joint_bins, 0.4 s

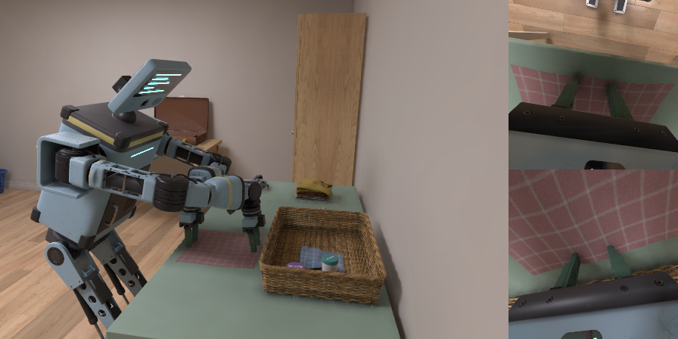R joints 105 8 -95 66 -103 77 -118, 599 -30 17, 14 -1 -99, 5 100 -1, 48. L joints 95 8 -91 106 70 -91 94, 360 -43 16, 0 -1 -100, 6 100 -1, 48. Torso joints 424. Base. Camera 827 -1233 622, -19 95 -25, 98 20 1

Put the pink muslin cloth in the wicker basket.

126 127 127 124 127 126 126 111 126 128 127 126 126 130 127 111 128 128 128 128
